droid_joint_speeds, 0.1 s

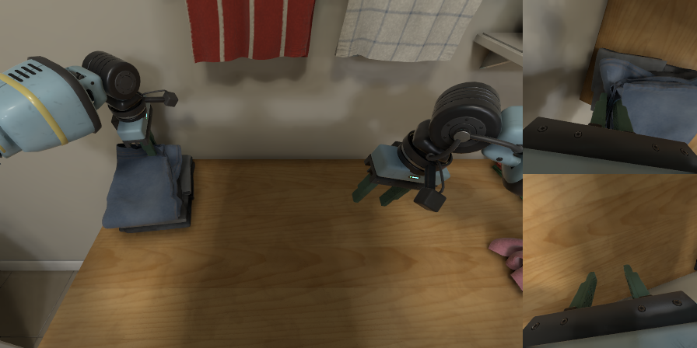R joints 112 54 -84 113 -93 78 -121, 501 -216 149, 17 21 -96, -1 98 21, 49. L joints 111 32 -83 63 77 -82 -50, 681 277 127, 21 3 -98, -97 -14 -21, 12. Torso joints 412. Base. Head 0 45. Camera 192 0 521, 71 0 -71, 0 -100 0

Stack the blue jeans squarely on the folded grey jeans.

[0.00, 0.00, 0.00, -0.01, 0.00, 0.00, 0.00, 0.55, -0.04, -0.08, 0.00, -0.17, -0.02, 0.06, -0.08, 0.93, 0.000, 0.000, 0.000, 0.00, 0.00, 0.00]
